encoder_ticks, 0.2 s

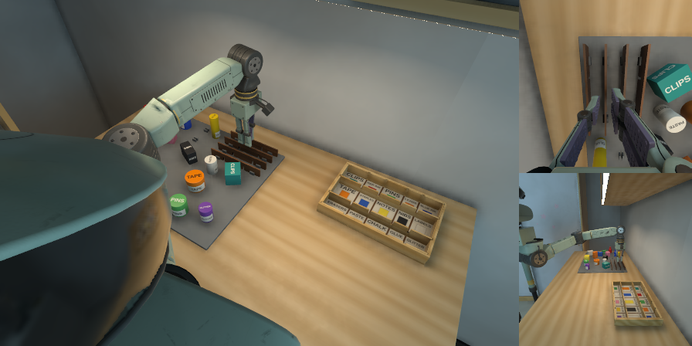R joints -48 100 83 70 82 100 77, 827 124 75, 0 0 -100, -98 20 0, 19. Torso joints 568. Base. Camera 143 -173 677, 65 25 -71, 35 -94 0
1507,3190,2995,2850,2983,3183,2928,19,568,0,0,2048

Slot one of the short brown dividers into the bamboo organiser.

1502,3179,3003,2860,2990,3171,2926,19,568,0,0,2048
